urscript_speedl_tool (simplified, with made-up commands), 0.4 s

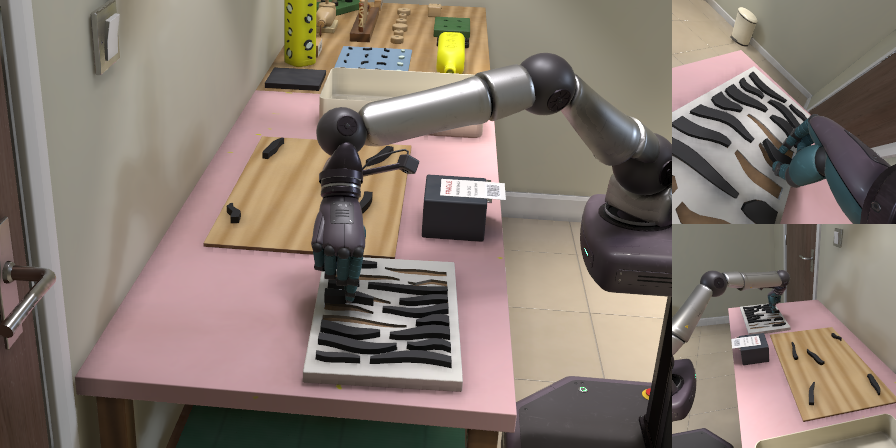R 35 724 1316, 0 100 0, 0 0 -100, 5, tips 15 33 125, 16 61 125, 7 45 62, -10 43 56, -22 42 51. Base. Camera 774, 1 42 91, 100 -2 0

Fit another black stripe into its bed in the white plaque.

speedl(in_tool([0.000, -0.001, 0.023, 0.00, 0.00, 0.01]), a=5)
rq_move(255)
set_thumb([0.000, 0.000, 0.000])
set_index([0.000, 0.000, 0.000])
set_middle([0.000, 0.000, 0.000])
set_ring([0.000, 0.000, 0.000])
set_little([0.000, 0.000, 0.000])
set_base([0.000, 0.000, 0.000])
